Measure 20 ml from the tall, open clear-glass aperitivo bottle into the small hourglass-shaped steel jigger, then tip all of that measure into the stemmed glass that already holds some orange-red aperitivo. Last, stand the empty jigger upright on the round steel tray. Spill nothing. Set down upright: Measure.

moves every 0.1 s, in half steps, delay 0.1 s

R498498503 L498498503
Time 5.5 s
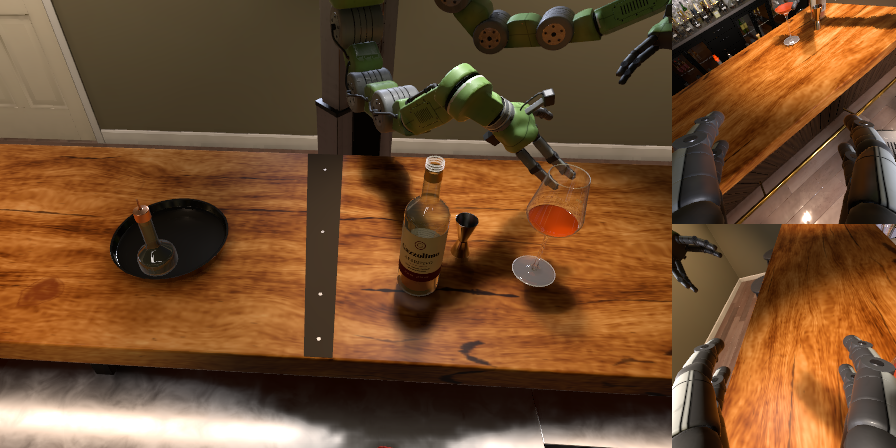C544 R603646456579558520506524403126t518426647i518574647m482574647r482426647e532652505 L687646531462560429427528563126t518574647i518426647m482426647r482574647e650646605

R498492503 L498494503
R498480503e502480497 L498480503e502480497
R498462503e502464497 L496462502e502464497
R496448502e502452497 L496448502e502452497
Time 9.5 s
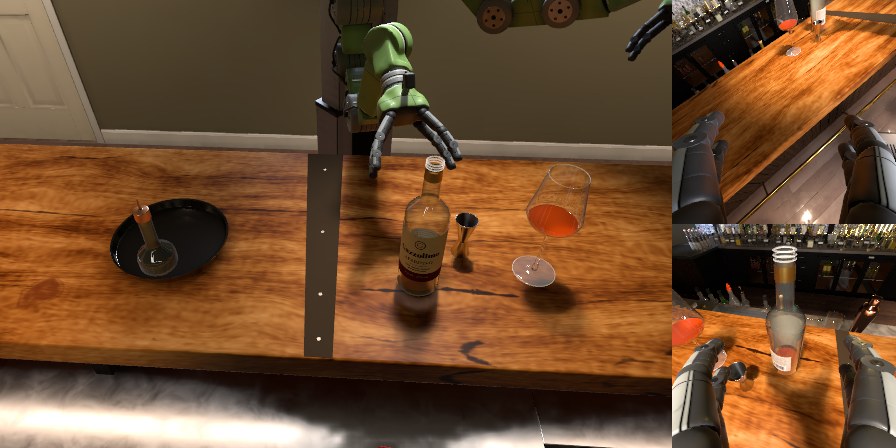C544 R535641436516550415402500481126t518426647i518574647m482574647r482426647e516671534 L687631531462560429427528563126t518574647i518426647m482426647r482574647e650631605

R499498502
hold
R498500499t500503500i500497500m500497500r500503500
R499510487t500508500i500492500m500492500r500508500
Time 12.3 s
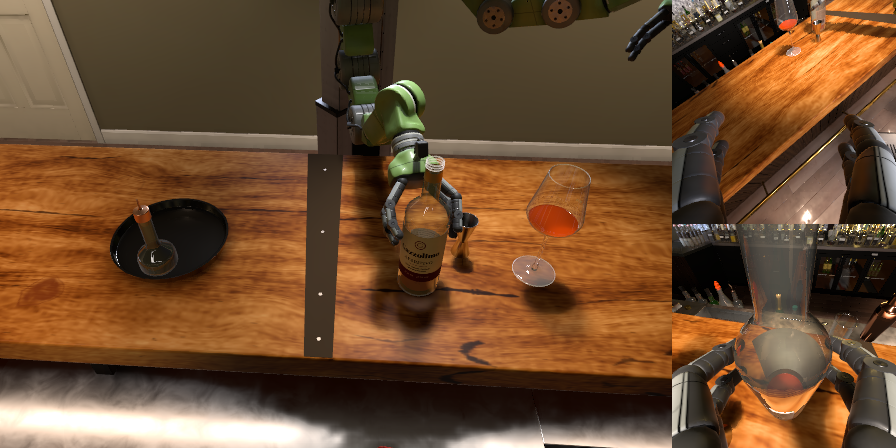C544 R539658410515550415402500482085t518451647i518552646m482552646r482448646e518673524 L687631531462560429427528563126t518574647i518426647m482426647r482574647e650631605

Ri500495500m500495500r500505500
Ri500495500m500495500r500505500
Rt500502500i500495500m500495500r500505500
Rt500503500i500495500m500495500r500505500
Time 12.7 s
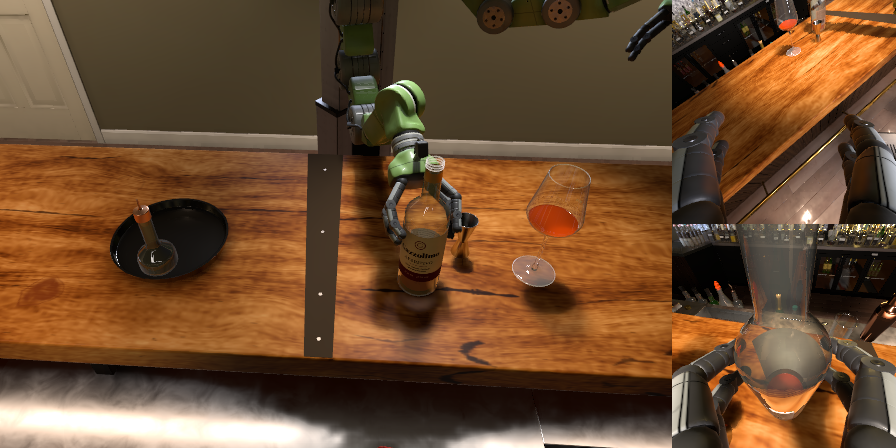C544 R539658410515550415402500482080t518451647i518547646m482547646r482453646e518673524 L687631531462560429427528563126t518574647i518426647m482426647r482574647e650631605

Rt500504500i500495500m500495500r500505500
Rt500503500i500495500m500495500r500505500
Rt500503500i500495500m500495500r500505500
Rt500504500i500495500m500499500r500500501
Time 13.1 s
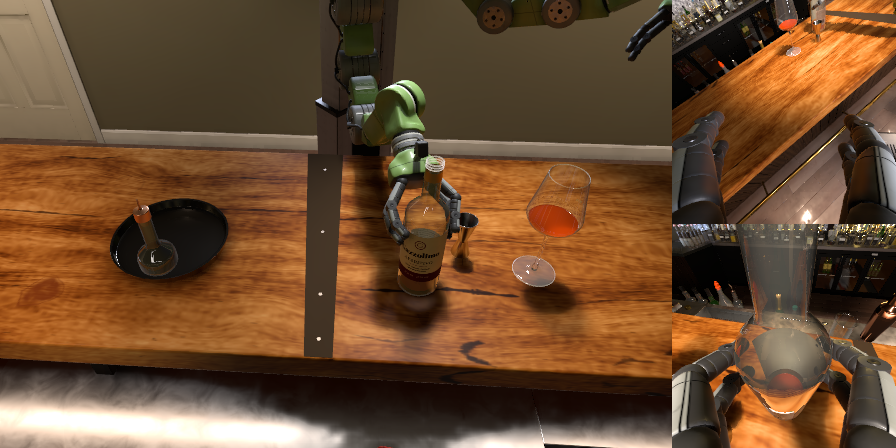C544 R539658410515550415402500482071t518455647i518542646m482543646r482457646e518673524 L687631531462560429427528563126t518574647i518426647m482426647r482574647e650631605

Rt500505500i500495500m500501500r500499500
Rt500505500i500499500m500501500r500499500
Rt500505500i500501500m500500501
Rt500506499i500491499m500491499r500509499
Rt500516497i500474495m500474496r500525496
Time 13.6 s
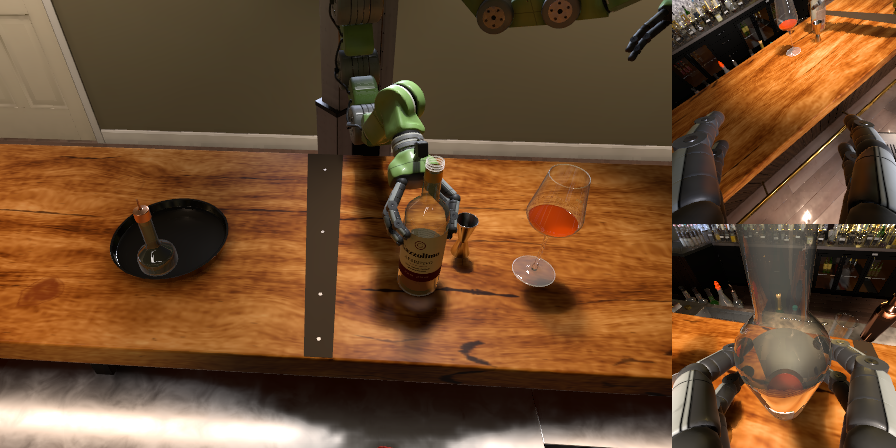C544 R539658410516550415402500482065t518459647i518540647m482544647r482456647e518673524 L687631531462560429427528563126t518574647i518426647m482426647r482574647e650631605

Rt500526494i500459488m500460489r500539490
Rt500528493i500459486m500457488r500541489
Rt500528493m500459488
R499490504i500462487
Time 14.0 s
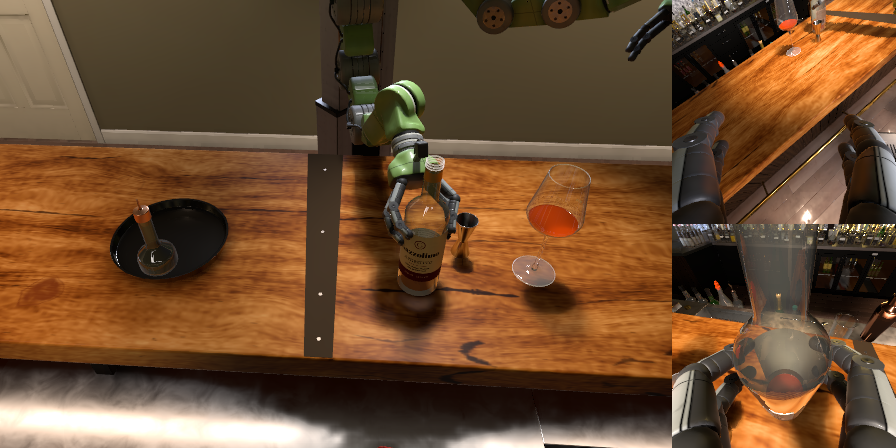C544 R539658410516550415402500482058t518461646i518535646m482541646r482459646e518673523 L687631531462560429427528563126t518574647i518426647m482426647r482574647e650631605

R499472504
R492452501498498499500
R478434500498494499500
R452440496500488500500
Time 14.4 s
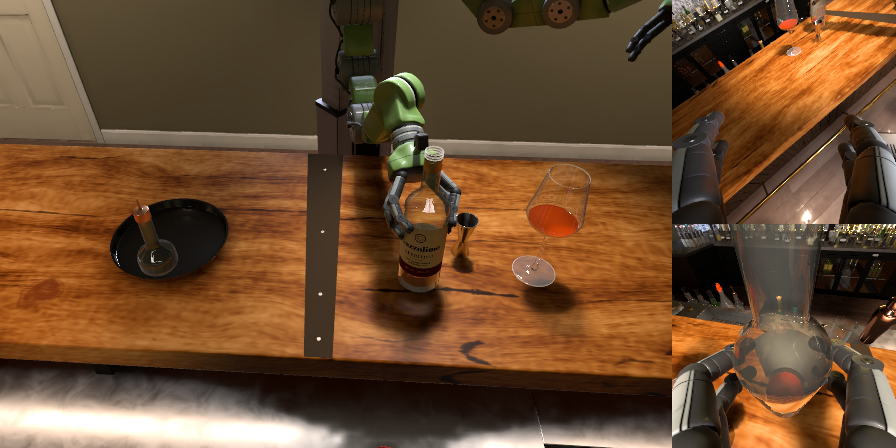C544 R539652409516550415402500481057t518461646i518535646m482541646r482459646e518671522 L688631530462560429427528563126t518574647i518426647m482426647r482574647e650631605

R424460491502480501500
R404484487502476501500
R399492483502474501500
R410494486502478501500
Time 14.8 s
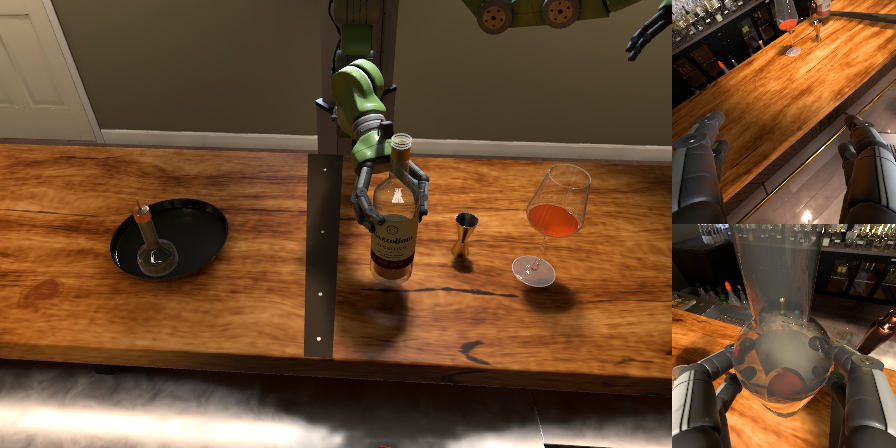C544 R523646407528551419406499467057t518461646i518535646m482541646r482459646e509665516 L687631531462560429427528563126t518574647i518426647m482426647r482574647e650631605

R431494491500482503500
R459494496499490502500
R483492503
R498492506500500500500
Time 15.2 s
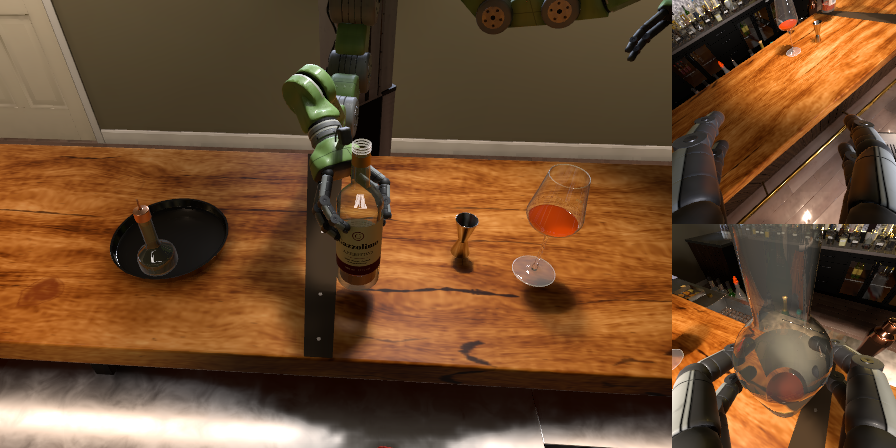C544 R510646404536552423410499457057t518462646i518535646m482541646r482459646e499661513 L687631530462560429427528563126t518574647i518426647m482426647r482574647e650631605

hold
hold
R503500509500498507500
R509502516500494514500
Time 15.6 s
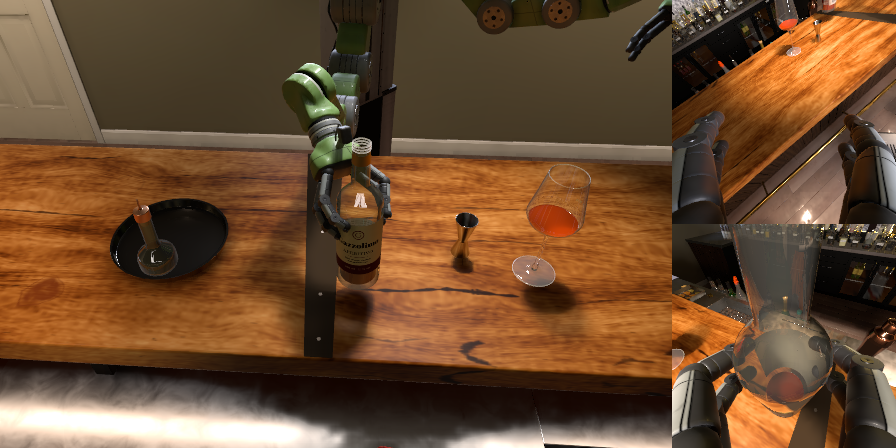C544 R511646404536552423410498457057t518462646i518535646m482541646r482459646e499661513 L687631531462560429427528563126t518574647i518426647m482426647r482574647e650631605

R516504523500492524500
R521506527500490532500
R523508530499488536500
R524510532499486536500
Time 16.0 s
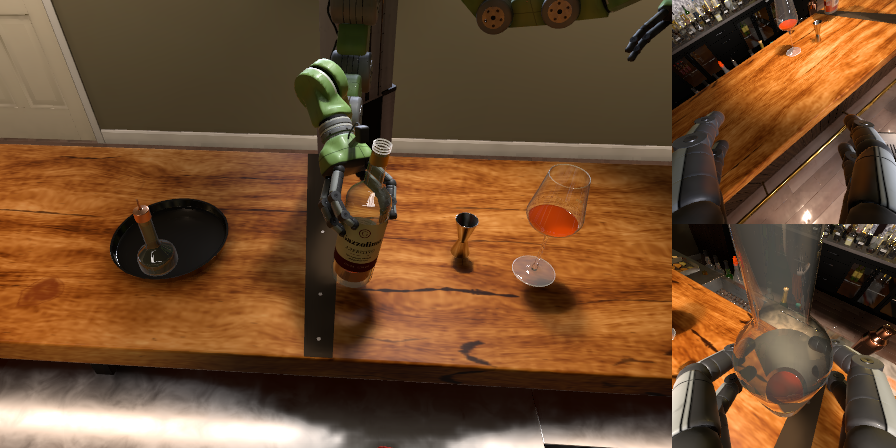C544 R514649408531558425415482451057t518461646i518535646m482541646r482459646e502661513 L687631530462560429427528563126t518574647i518426647m482426647r482574647e650631605

R523508530499486536500
R522510528499488536500
R522510528498488538500
R523512530501488537500
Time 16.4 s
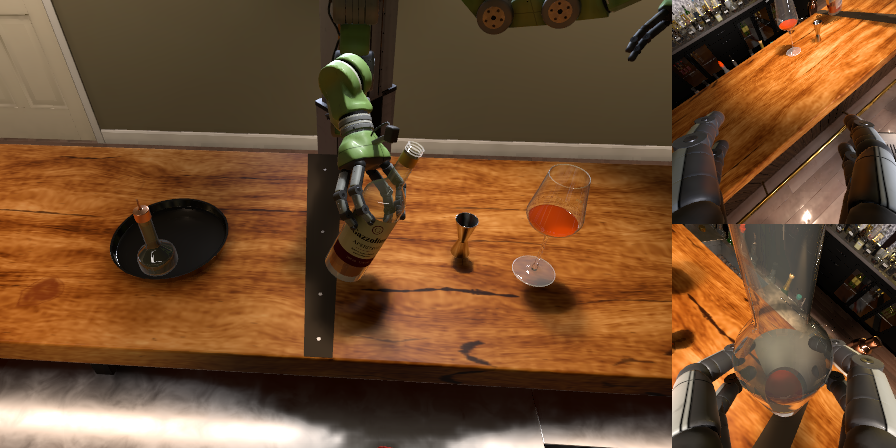C544 R519652413521565427427460444057t519461646i518535646m482541646r482459646e507663516 L687631530462560429427528563126t518574647i518426647m482426647r482574647e650631605

R523510530501488537500
R523510530501486537500
R523510530498486538500
R522510528498488538500
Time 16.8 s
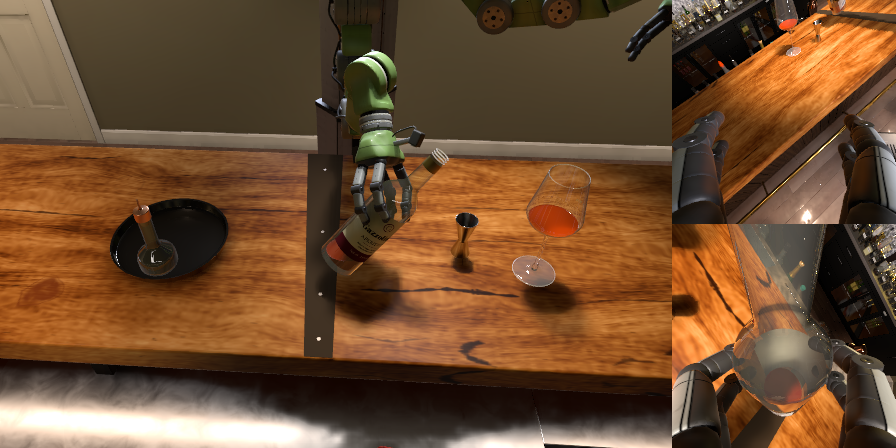C544 R523656418510569428447443438057t519461646i518535646m482541646r482459647e512666518 L687631530462560429427528563126t518574647i518426647m482426647r482574647e650631605

R519514525498490538500
R514516522498492538500
R510520517496494537500
R508522510495498535500
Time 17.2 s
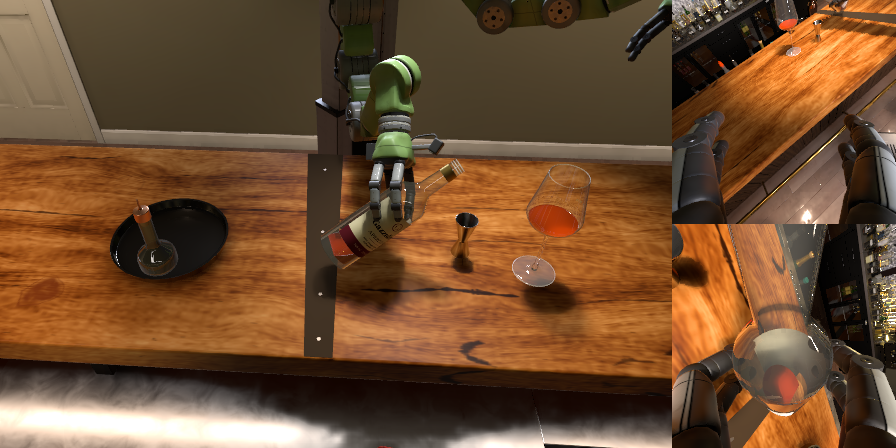C544 R526660422497569427468430436057t519461646i518535646m482540646r482458647e518670522 L687631531462560429427528563126t518574647i518426647m482426647r482574647e650631605

R503526507495500535500
R499522504493500534500
R499516504493500531500
R501508506494500530500
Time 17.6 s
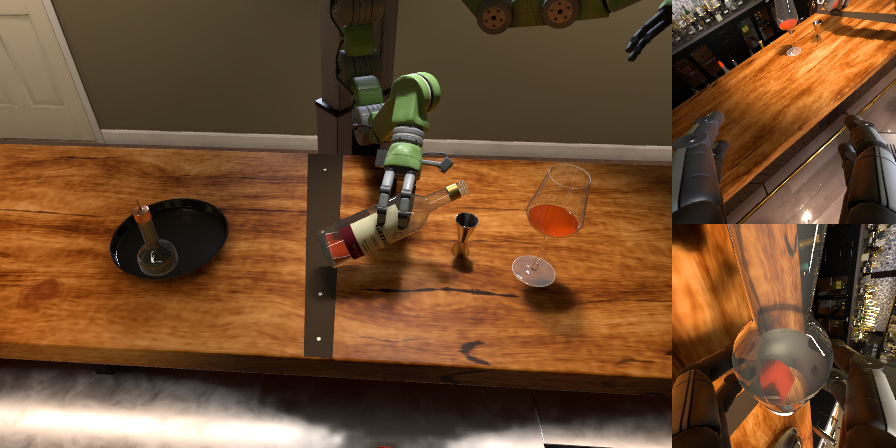C544 R527665423481563425486422438057t519461646i518534646m482540646r482458647e522675526 L687631530462560429427528563126t518574647i518426647m482426647r482574647e650631605

R499502504493500527500
R499498504494500525500
R501496506496500524500
R501492506495500521500r500541488
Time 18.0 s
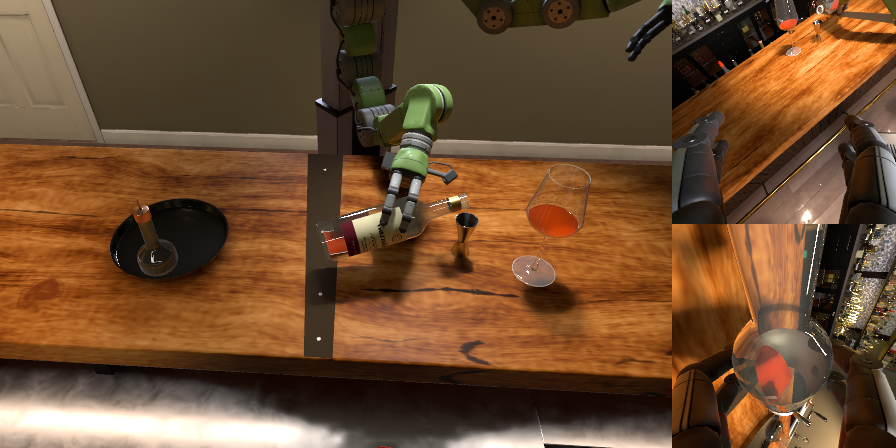C544 R526666423470556422501419441057t519461646i518534646m482540646r482458647e524678529 L687631531462560429427528563126t518574647i518426647m482426647r482574647e650631605

R499490504496500517500
R499488504496500512500
R499486504498500510500
R499486504498500510500
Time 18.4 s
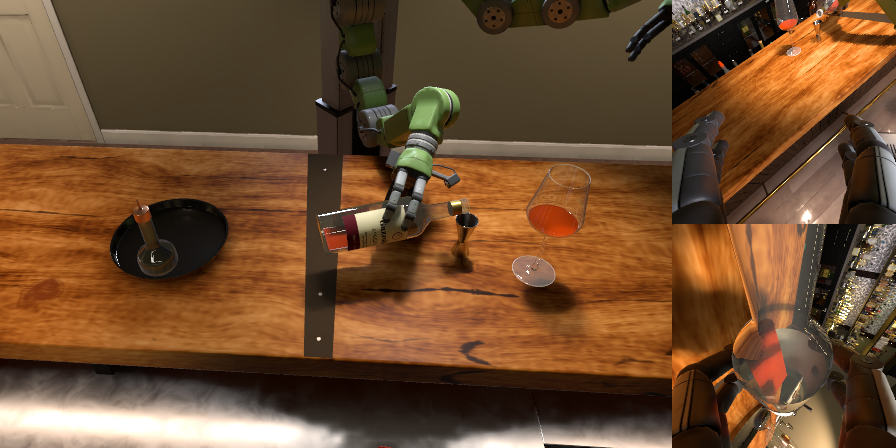C544 R527665423465550421510418443057t519461646i518534646m482540646r482458647e525679531 L687631531462560429427528563126t518574647i518426647m482426647r482574647e650631605

R499486504498500510500
R499486504498500510500
R499486504498500510500
R498488503498500510500t500531492i500460485m500457486r500544486
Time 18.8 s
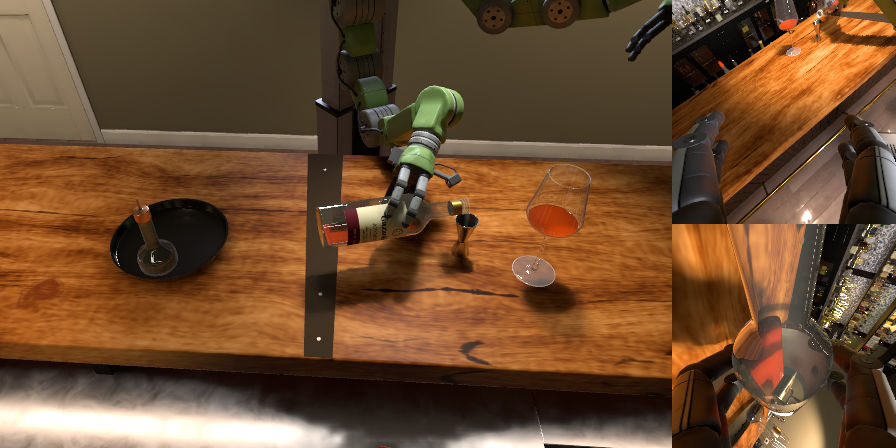C544 R526663423461547420515418445057t519461646i518534646m482540646r482458647e526679531 L687631531462560429427528563126t518574647i518426647m482426647r482574647e650631605

R498490503499500509500
R499490504
hold
R499494504499500502500
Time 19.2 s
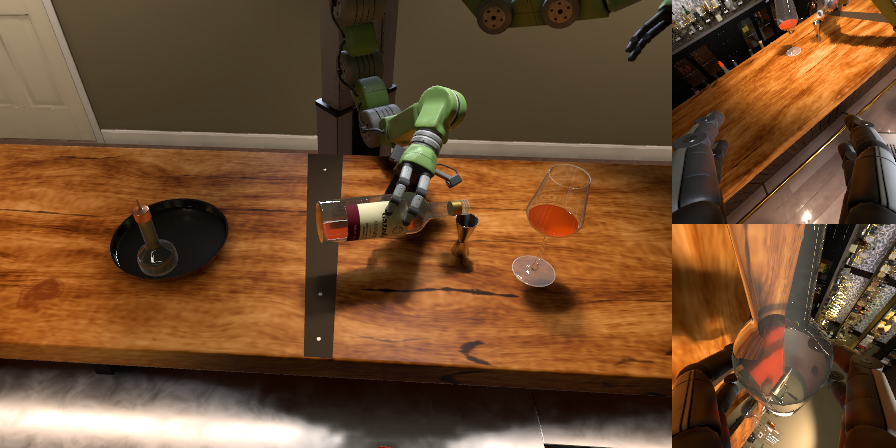C544 R526662423459545420519419445057t519461646i518534646m482540646r482458647e527679531 L687631531462560429427528563126t518574647i518426647m482426647r482574647e650631605

hold
hold
hold
hold
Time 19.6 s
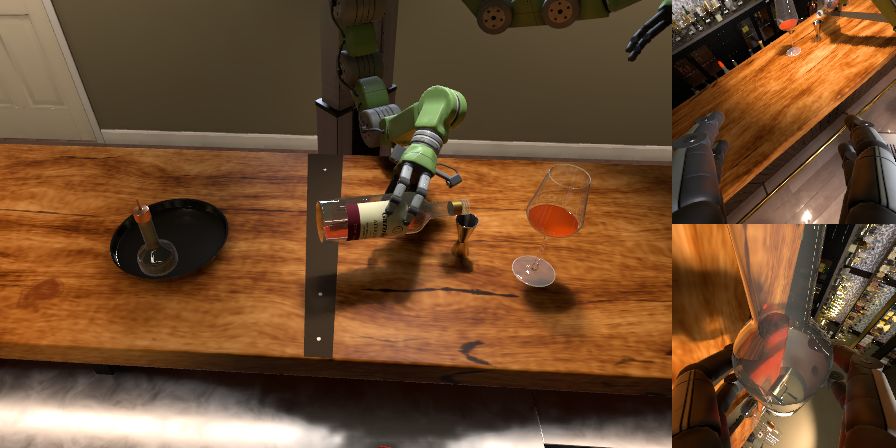C544 R526662423459544420519419445057t519461646i518534646m482540646r482458647e527679531 L687631531462560429427528563126t518574647i518426647m482426647r482574647e650631605

hold
hold
hold
hold
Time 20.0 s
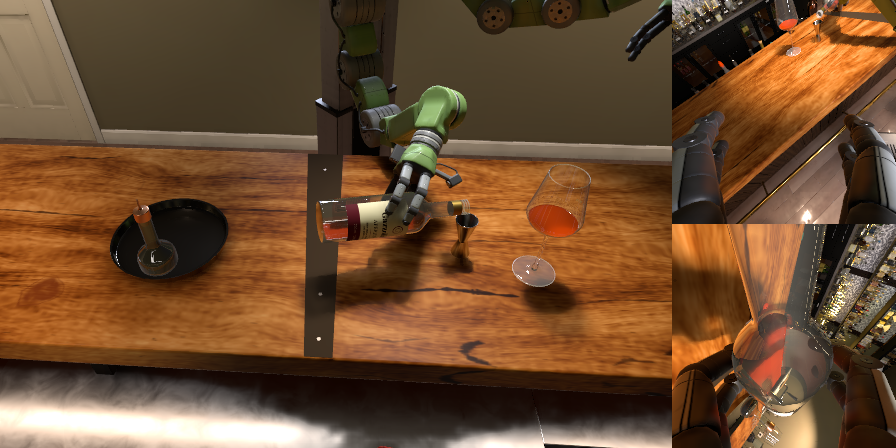C544 R526662423459544420519419445057t519461646i518534646m482540646r482458647e527679531 L687631531462560429427528563126t518574647i518426647m482426647r482574647e650631605

hold
hold
hold
hold
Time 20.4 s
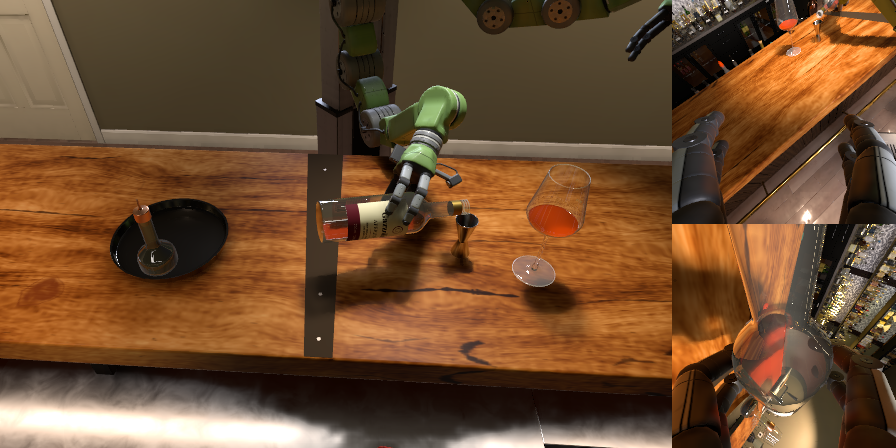C544 R526662423459544420519419445057t519461646i518534646m482540646r482458647e527679531 L687631531462560429427528563126t518574647i518426647m482426647r482574647e650631605

hold
hold
hold
hold
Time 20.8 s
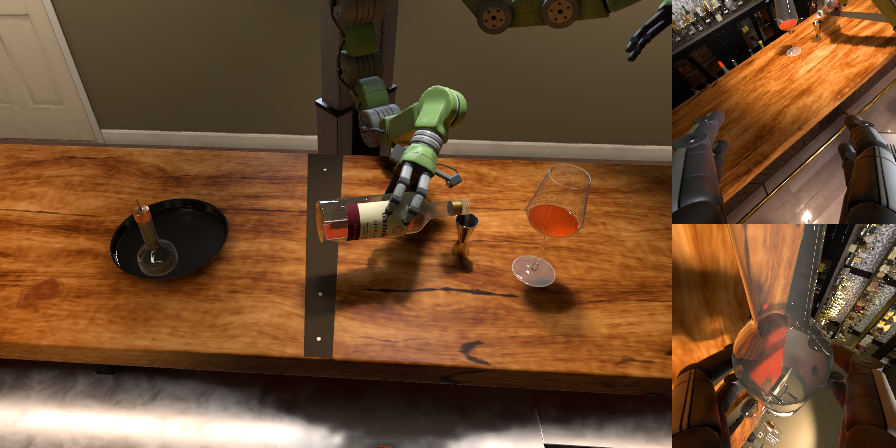C544 R526662423459544420519419445057t519461646i518534646m482540646r482458647e527679531 L687631531462560429427528563126t518574647i518426647m482426647r482574647e650631605

hold
R499492504499500504500
R499490504
hold
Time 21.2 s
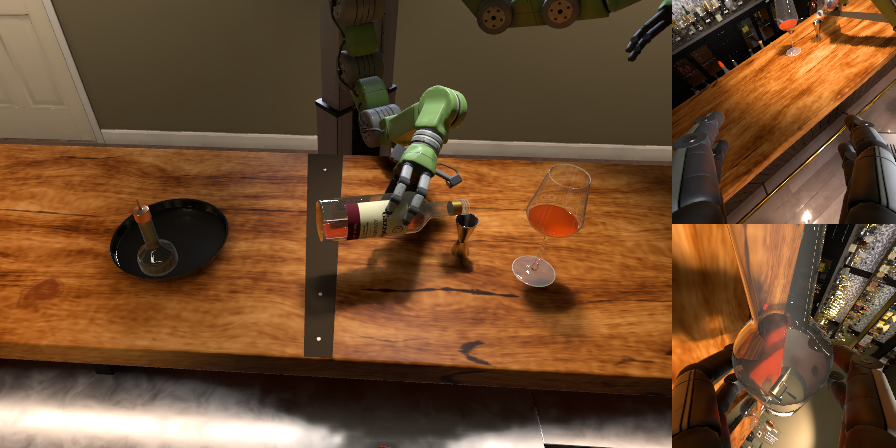C544 R526661423459544420520419445057t519461646i518534646m482540646r482458647e527679531 L687631531462560429427528563126t518574647i518426647m482426647r482574647e650631605

hold
hold
hold
hold
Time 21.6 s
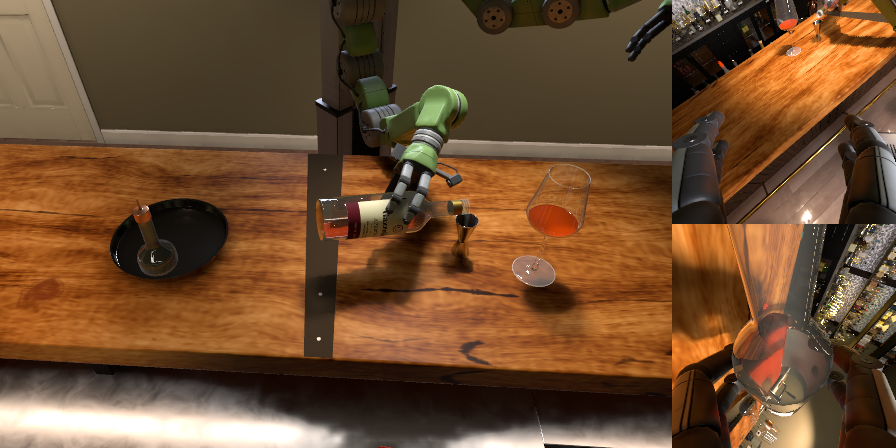C544 R526661423459544420520419445057t519461646i518534646m482540646r482458647e527679531 L687631531462560429427528563126t518574647i518426647m482426647r482574647e650631605

hold
hold
hold
R499494504499500504500
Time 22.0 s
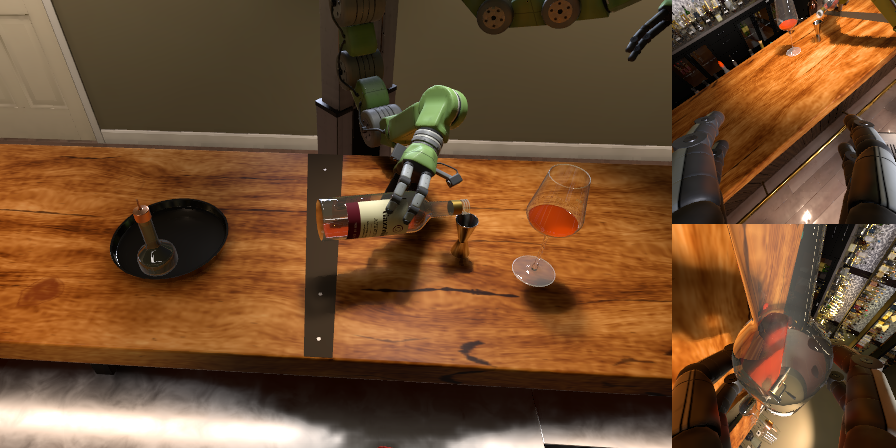C544 R526661423459544420520419445057t519461646i518534646m482540646r482458647e527679531 L687631531462560429427528563126t518574647i518426647m482426647r482574647e650631605

R499492504
R499492504
R499494504499500502500
hold
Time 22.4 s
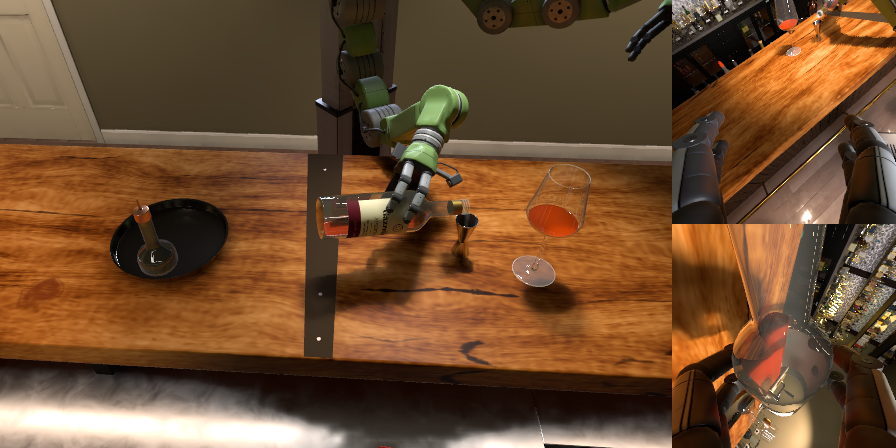C544 R526660423458543420521419445057t519461646i518534646m482540646r482458647e527679531 L687631531462560429427528563126t518574647i518426647m482426647r482574647e650631605

hold
hold
hold
hold
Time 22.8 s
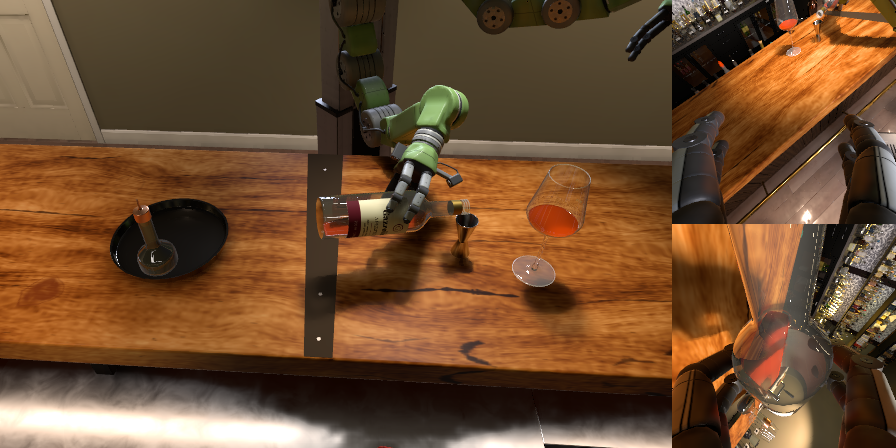C544 R526660423458543420521419446057t519461646i518534646m482540646r482458647e527679531 L687631531462560429427528563126t518574647i518426647m482426647r482574647e650631605

hold
hold
hold
hold
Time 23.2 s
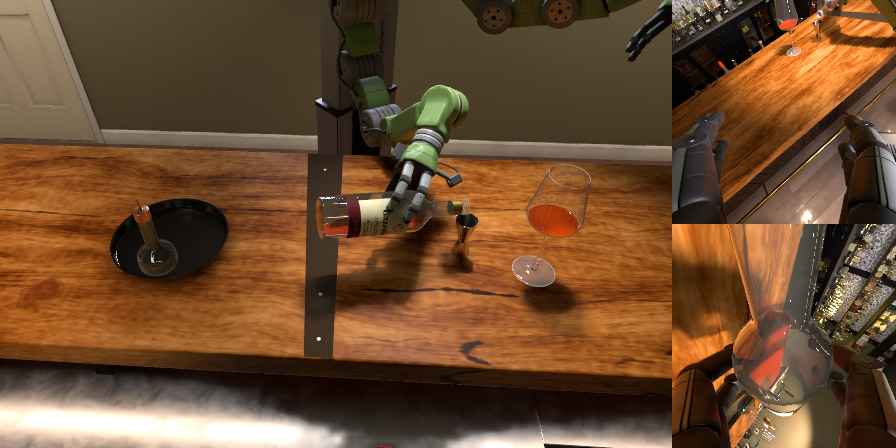C544 R526660423458543420521419446057t519461646i518534646m482540646r482458647e527679531 L687631531462560429427528563126t518574647i518426647m482426647r482574647e650631605

R499492504499500504500
R499490504
hold
R499494504499500502500
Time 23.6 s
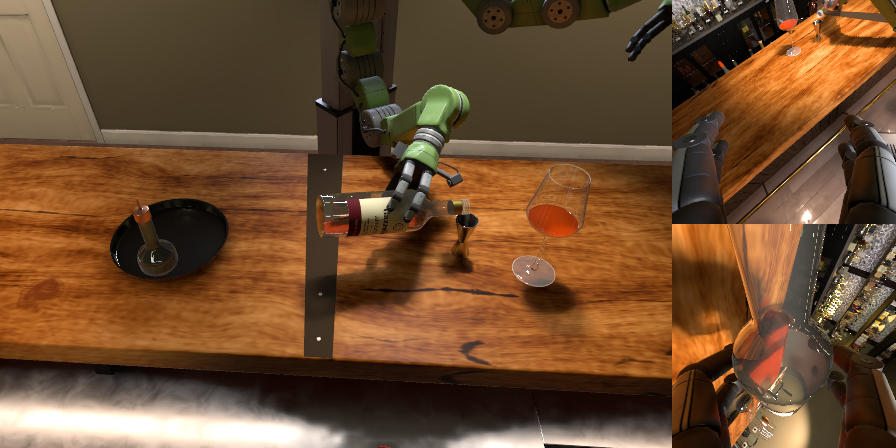C544 R526660423457542420523419446057t519461646i518534646m482540646r482458647e527679531 L687631531462560429427528563126t518574647i518426647m482426647r482574647e650631605

hold
hold
hold
hold
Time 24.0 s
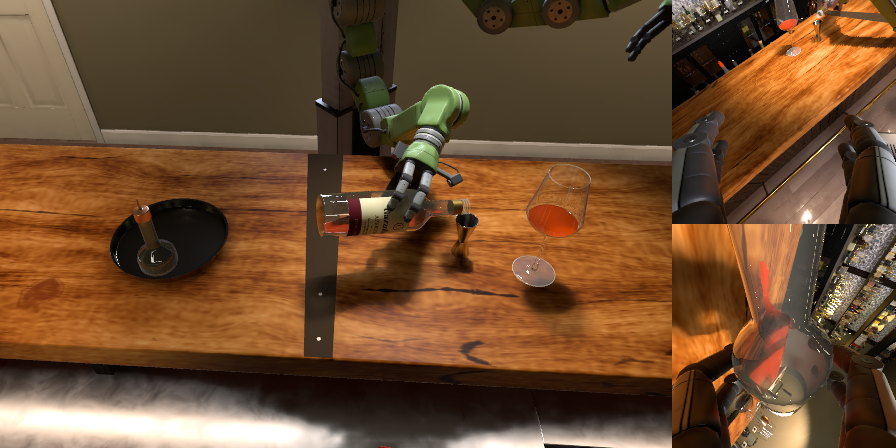C544 R527660423457542420523419446057t519461646i518534646m482540646r482458647e527679531 L687631531462560429427528563126t518574647i518426647m482426647r482574647e650631605

hold
hold
hold
hold
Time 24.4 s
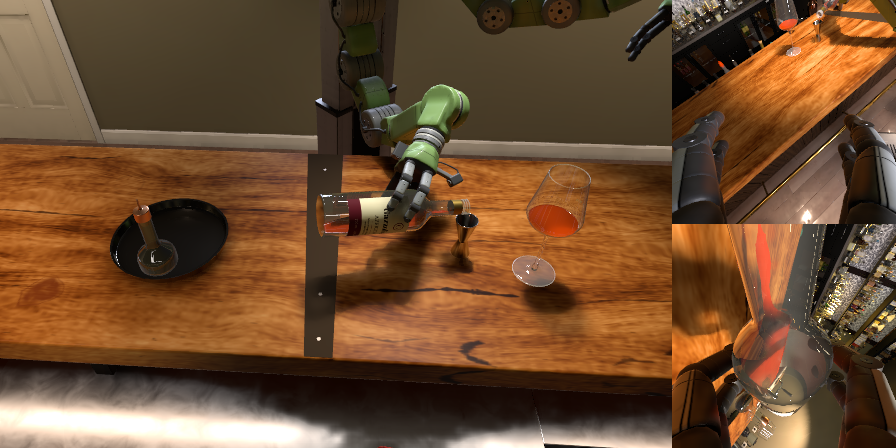C544 R527660423457542420523419446057t519461646i518534646m482540646r482458647e527679531 L687631531462560429427528563126t518574647i518426647m482426647r482574647e650631605

hold
hold
hold
hold
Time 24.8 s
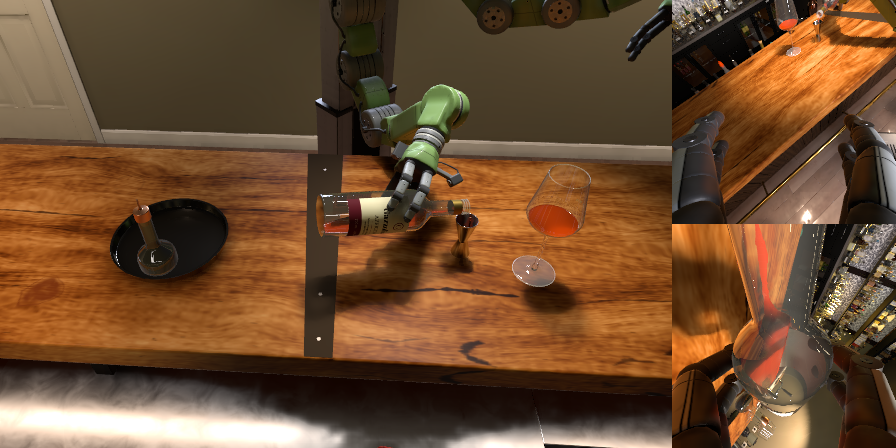C544 R527660423457542420523419446057t519461646i518534646m482540646r482458647e527679531 L687631531462560429427528563126t518574647i518426647m482426647r482574647e650631605

hold
hold
hold
hold
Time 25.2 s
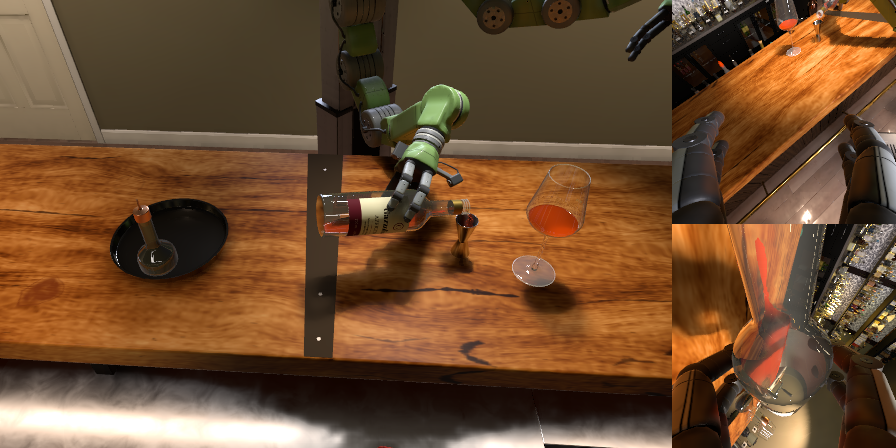C544 R527660423457542420523419446057t519461646i518534646m482540646r482458647e527679531 L687631531462560429427528563126t518574647i518426647m482426647r482574647e650631605

hold
hold
hold
hold
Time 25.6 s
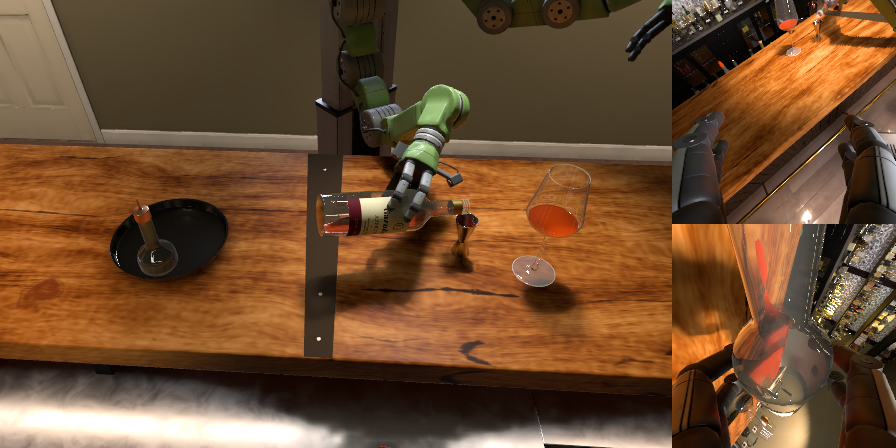C544 R527660423457542420523419446057t519461646i518534646m482540646r482458647e527679531 L687631531462560429427528563126t518574647i518426647m482426647r482574647e650631605

hold
hold
hold
hold
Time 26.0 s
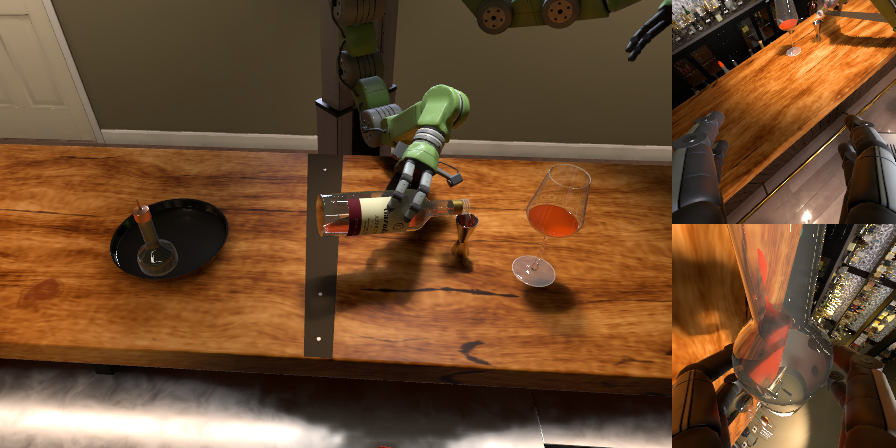C544 R527660423457542420523419446057t519461646i518534646m482540646r482458647e527679531 L687631531462560429427528563126t518574647i518426647m482426647r482574647e650631605

hold
hold
R498494503
hold
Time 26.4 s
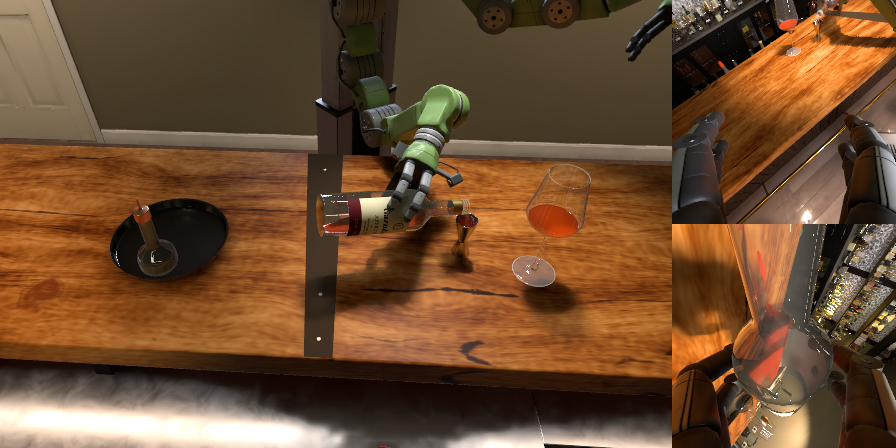C544 R526660423457542420523419446057t519461646i518534646m482540646r482458647e527679531 L687631531462560429427528563126t518574647i518426647m482426647r482574647e650631605

hold
hold
hold
hold
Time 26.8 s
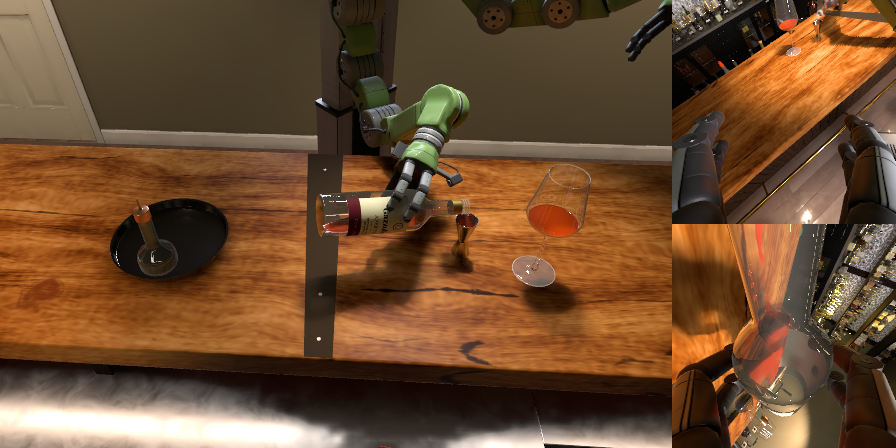C544 R526660423457542420523419446057t519461646i518534646m482540646r482458647e527679531 L687631531462560429427528563126t518574647i518426647m482426647r482574647e650631605

hold
hold
hold
hold
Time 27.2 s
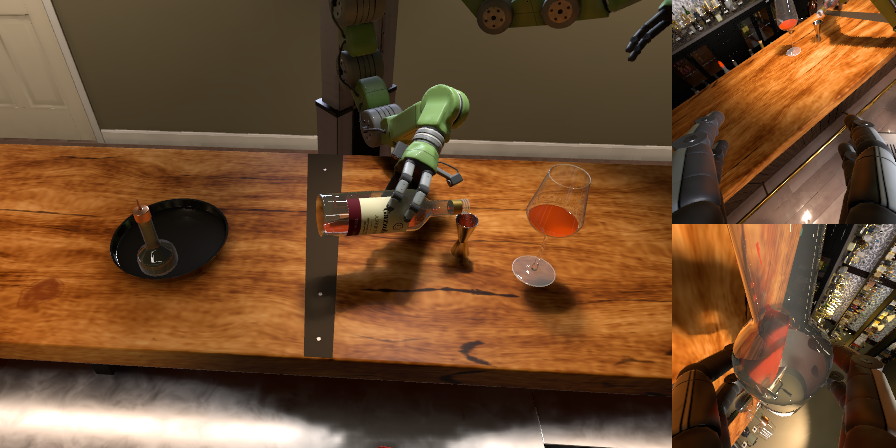C544 R526660423457542420523419446057t519461646i518534646m482540646r482458647e527679531 L687631531462560429427528563126t518574647i518426647m482426647r482574647e650631605

hold
hold
hold
hold
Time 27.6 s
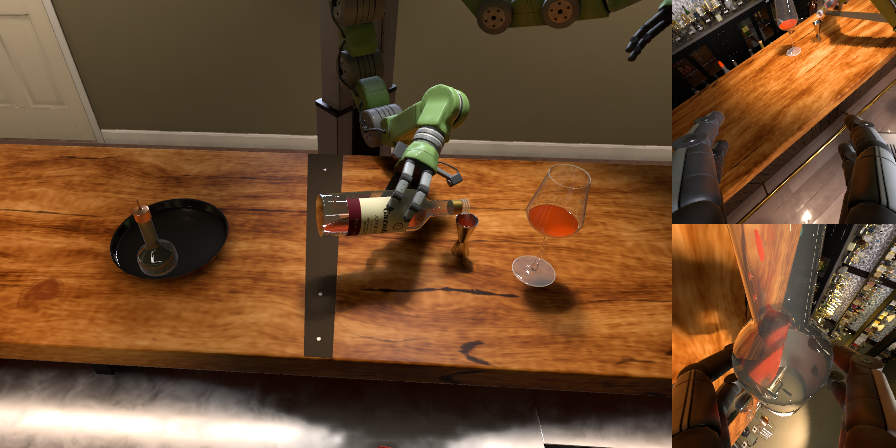C544 R526660423457542420523419446057t519461646i518534646m482540646r482458647e527679531 L687631531462560429427528563126t518574647i518426647m482426647r482574647e650631605

hold
hold
hold
hold
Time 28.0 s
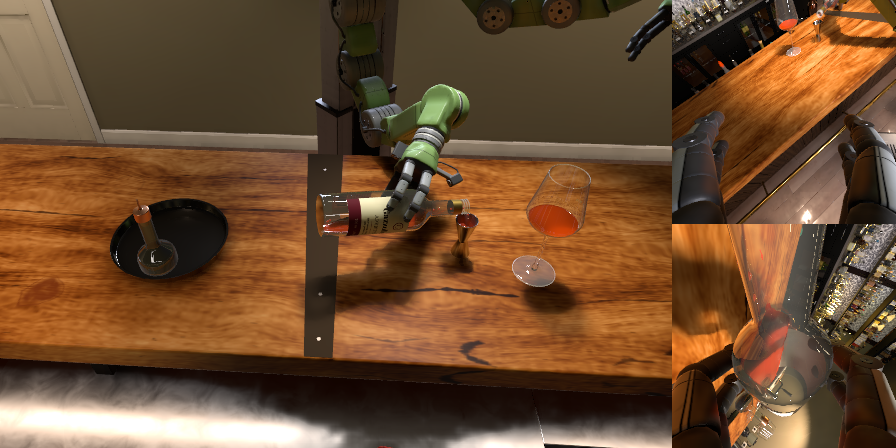C544 R526660423457542420523419446057t519461646i518534646m482540646r482458647e527679531 L687631531462560429427528563126t518574647i518426647m482426647r482574647e650631605

hold
hold
hold
hold
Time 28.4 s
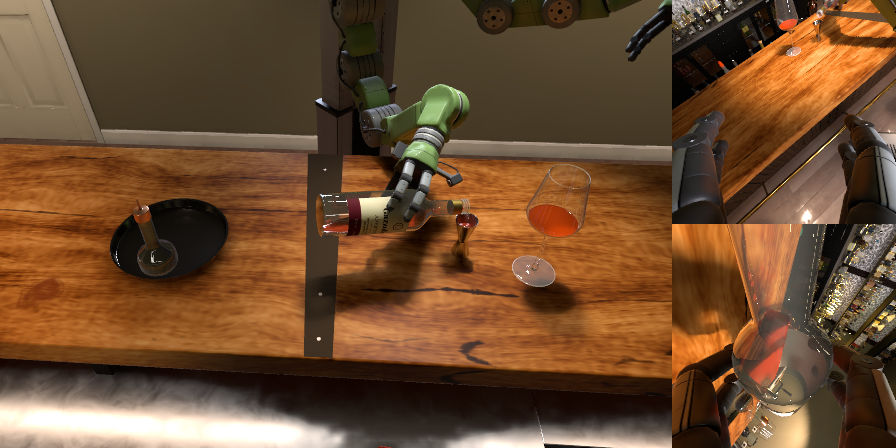C544 R526660423457542420523419446057t519461646i518534646m482540646r482458647e527679531 L687631531462560429427528563126t518574647i518426647m482426647r482574647e650631605

hold
hold
R499494504500500503500
R499494504499500504500
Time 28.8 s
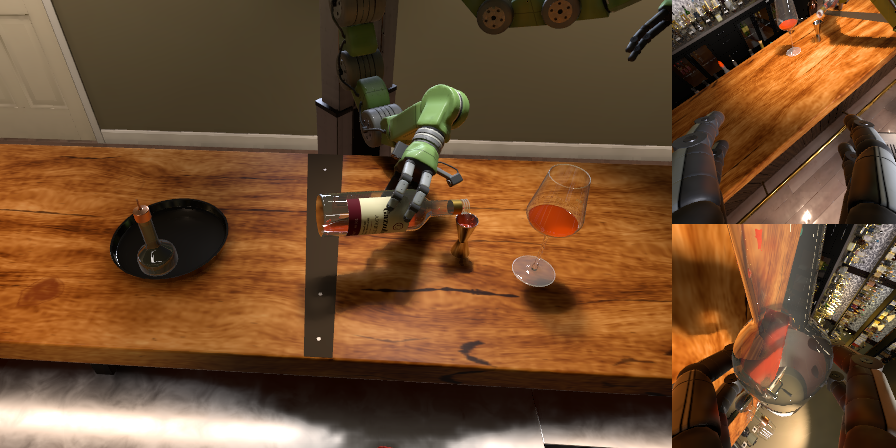C544 R526660423457542420523419446057t519461646i518534646m482540646r482458647e527679531 L687631531462560429427528563126t518574647i518426647m482426647r482574647e650631605

hold
hold
hold
hold
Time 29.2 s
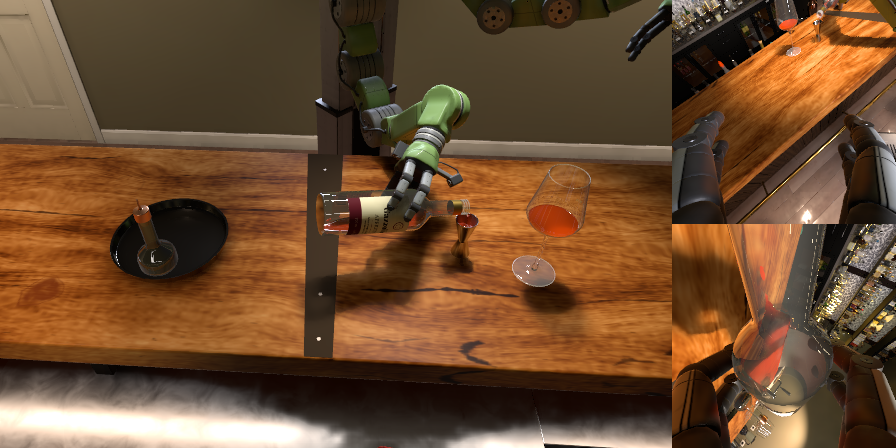C544 R526659423457541420524419446057t519461646i518534646m482540646r482458647e528679531 L687631531462560429427528563126t518574647i518426647m482426647r482574647e650631605

hold
hold
hold
hold
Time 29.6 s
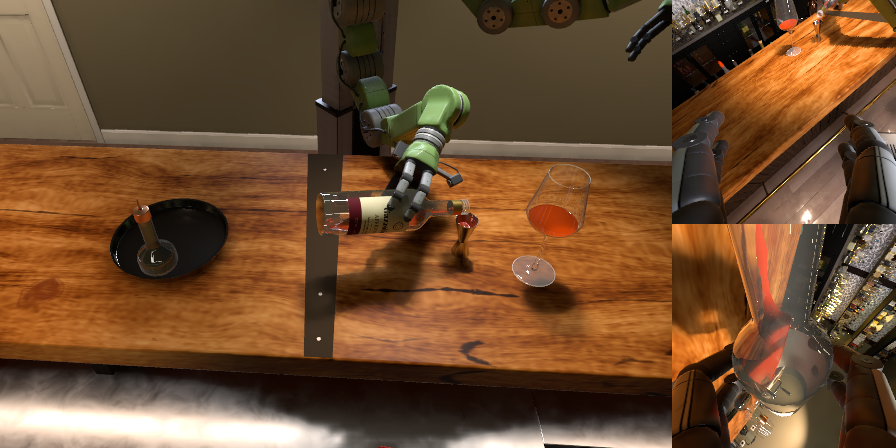C544 R526659423457541420524419446057t519461646i518534646m482540646r482458647e528679531 L687631531462560429427528563126t518574647i518426647m482426647r482574647e650631605

hold
hold
R499506504501500491500
R498516503504500481500
